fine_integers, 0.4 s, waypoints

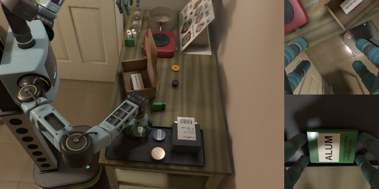R 455 -268 21, 0 0 -100, -96 27 0, 70, tips 19 -41 131, 19 45 131, -19 44 131, -19 -42 131. L 492 174 373, 4 -9 -99, -65 -76 4, 65, tips 19 41 131, 19 -41 131, -19 -41 131, -19 41 131. Base. Camera 361 -872 1040, 11 62 -78, 98 -18 0
45541,-26758,2089,-18976,25023,13,6952,1859,-4115,13103,1857,4457,13139,-1857,4441,13136,-1857,-4234,13092,49238,17442,37300,28773,-10634,1104,6533,1859,4072,13102,1857,-4081,13110,-1857,-4083,13110,-1857,4084,13108,0,0,0

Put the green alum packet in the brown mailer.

45559,-26786,2705,-18969,25018,4,4976,1859,-3274,13110,1857,3282,13132,-1857,3220,13131,-1857,-3030,13098,49251,17455,37293,28768,-10631,1104,6562,1859,4067,13111,1857,-4078,13143,-1857,-4079,13143,-1857,4082,13141,-7,6,1
